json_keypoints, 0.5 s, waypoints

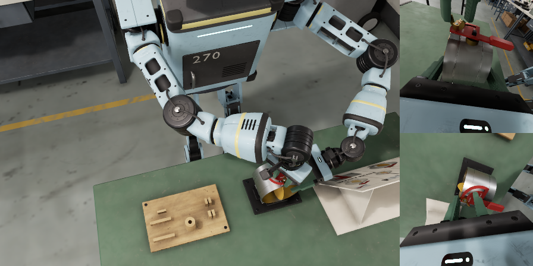R 531 58 182, -2 1 -100, -86 -52 1, 31. L 497 109 107, -1 -92 -39, -100 0 1, 90. Base. Camera 882 -265 1097, -53 12 -84, 26 97 -2
{"right": {"points": [533.6, 57.0, 302.3, 552.8, 71.5, 182.0, 509.3, 45.2, 182.7]}, "left": {"points": [497.9, 220.1, 153.0, 442.1, 109.7, 106.9, 552.0, 109.2, 106.2]}, "base": [0.0, 0.0, 0.000]}

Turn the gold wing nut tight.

{"right": {"points": [506.2, 43.6, 303.4, 525.9, 57.9, 183.2, 482.4, 31.7, 183.7]}, "left": {"points": [497.7, 220.0, 153.0, 446.9, 109.6, 106.8, 546.7, 109.2, 106.0]}}
